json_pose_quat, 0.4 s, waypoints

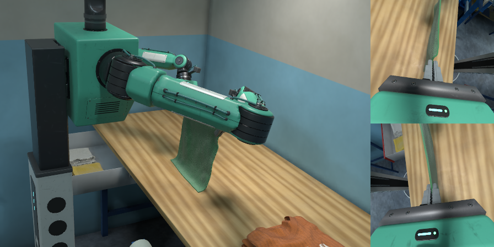R 500 -142 1052, -16 52 -84, 98 0 -19, 3. L 504 130 1069, -16 -62 -77, -98 2 20, 3. Base. Camera -367 -1408 1696, 46 81 -37, 88 -47 6
{"right": {"position": [0.500, -0.142, 1.052], "rotation": [0.257, -0.696, -0.658, -0.125], "gripper": 0.003}, "left": {"position": [0.504, 0.130, 1.069], "rotation": [0.297, 0.683, -0.647, 0.162], "gripper": 0.003}, "base": [0.000, 0.000, 0.000]}

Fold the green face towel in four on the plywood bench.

{"right": {"position": [0.537, -0.143, 1.031], "rotation": [0.259, -0.697, -0.657, -0.123], "gripper": 0.000}, "left": {"position": [0.542, 0.129, 1.048], "rotation": [0.299, 0.684, -0.646, 0.160], "gripper": 0.000}}
